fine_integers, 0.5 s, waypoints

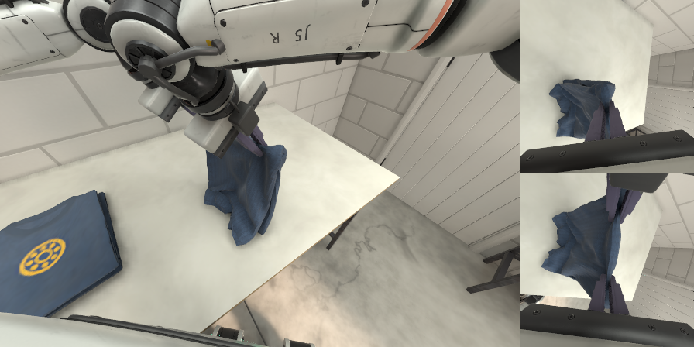R 455 57 267, 50 -25 -83, 69 -46 56, 9. L 535 175 265, 42 -37 -83, 69 -47 55, 9. Base. Head 8 46. Camera 150 11 503, 69 10 -72, 14 -99 0
45534,5719,26739,22927,12542,4521,864,53518,17533,26499,22893,11840,2859,915,0,0,0,1406,7995

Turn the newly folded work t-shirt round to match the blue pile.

46491,6389,33562,21370,12887,5562,427,53599,18762,33392,21367,12119,3929,442,-1,1,1,1420,7993
